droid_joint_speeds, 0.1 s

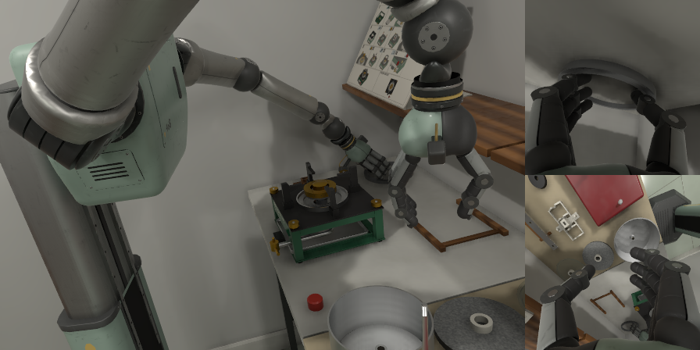R joints 129 35 -129 106 -67 27 -8, 523 -220 1144, 0 0 -100, -96 27 1, 51, tips 0 -35 145, 23 33 146, 0 34 147, -23 33 147. L joints 56 63 -96 55 -14 2 26, 617 644 824, 58 12 -80, -41 90 -17, 56, tips 0 36 145, 23 -38 146, 0 -38 147, -23 -38 146. Torso joints 840. Base. Camera 340 -740 1448, -8 92 -38, 99 2 -17

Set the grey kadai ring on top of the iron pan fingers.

[0.00, 0.00, 0.00, 0.00, 0.00, 0.00, 0.00, 0.59, 0.000, 0.000, 0.000, 0.000, 0.000, 0.000, 0.000, 0.000, 0.000, 0.000, 0.000, 0.000, -0.16, 0.38, 0.02, 0.58, 0.17, -0.21, 0.01, 0.51, 0.000, 0.000, 0.000, 0.000, 0.000, 0.000, 0.000, 0.000, 0.000, 0.000, 0.000, 0.000, 0.000, 0.000, 0.000, 0.00]
